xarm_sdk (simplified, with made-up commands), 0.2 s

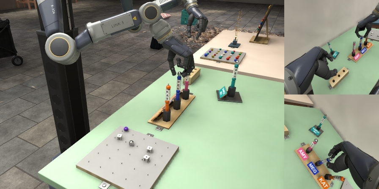R 520 -19 147, -1 0 -100, 92 40 -1, 20, tips 15 29 125, 23 64 125, 6 64 126, -10 42 63, -22 40 57. L 451 302 205, 1 -41 -91, -93 33 -15, 18, tips 15 -23 124, 15 -71 126, 6 -43 74, -10 -40 66, -21 -39 59. Base. Camera 823 -792 487, -45 76 -47, 86 51 0
right.set_servo_cartesian([520.0, -18.8, 147.5, -179.6, 0.0, 113.4])
right.set_gripper_position(177)
right.move_thumb(14.7, 29.2, 124.6)
right.move_index(23.5, 64.2, 125.5)
right.move_middle(5.8, 64.2, 125.6)
right.move_ring(-9.9, 41.6, 62.9)
right.move_little(-22.0, 39.7, 56.8)
left.set_servo_cartesian([450.5, 302.3, 205.0, -170.4, -22.5, -112.9])
left.set_gripper_position(163)
left.move_thumb(15.2, -23.4, 124.2)
left.move_index(15.3, -70.5, 125.6)
left.move_middle(6.3, -43.2, 74.1)
left.move_ring(-9.8, -40.0, 66.2)
left.move_little(-21.1, -38.8, 59.5)
base.move(0.0, 0.0, 0.0)

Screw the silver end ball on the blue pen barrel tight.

right.set_servo_cartesian([520.8, -19.6, 146.8, -179.5, 0.0, 136.9])
right.move_thumb(14.9, 29.8, 124.7)
right.move_index(23.4, 64.3, 125.5)
right.move_middle(5.8, 64.0, 125.6)
right.move_ring(-9.9, 41.3, 64.4)
right.move_little(-21.0, 39.7, 58.8)
left.set_servo_cartesian([450.8, 302.1, 204.7, -170.5, -22.5, -112.9])
left.set_gripper_position(160)
left.move_thumb(15.1, -23.0, 124.1)
left.move_index(14.9, -69.9, 124.8)
left.move_middle(6.3, -43.3, 74.3)
left.move_ring(-9.9, -40.0, 65.9)
left.move_little(-20.8, -38.8, 59.5)
base.move(0.1, 0.0, 0.0)
